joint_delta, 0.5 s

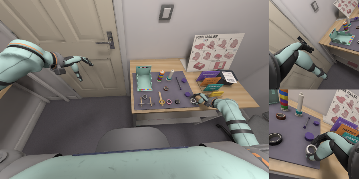R joints -16 41 14 99 76 -58 23, 354 -460 826, 9 35 -93, 96 -27 -1, 34, tips 13 16 105, 20 62 105, 5 62 105. L joints 36 77 -23 130 92 -74 61, 424 220 1098, 3 -19 -98, -93 36 -10, 81, tips 13 10 103, 18 -89 104, 3 -90 105. Torso joints 317. Base. Camera 92 -5 1433, 53 -3 -84, -6 -100 0

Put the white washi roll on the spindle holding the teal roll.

R535530491527491459582482t501511497i499496499m500495498 L500499500499500500500500 B500500500
